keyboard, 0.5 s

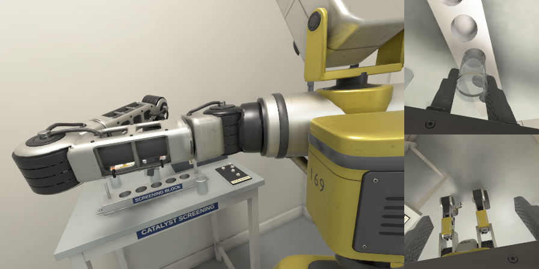R 434 67 637, 0 100 0, 99 0 -17, 110. L -190 253 543, -21 98 3, -14 0 -99, 35. Base. Camera 346, -3 27 96, 99 11 0

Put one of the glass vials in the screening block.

L> a1 f7 s2 x8
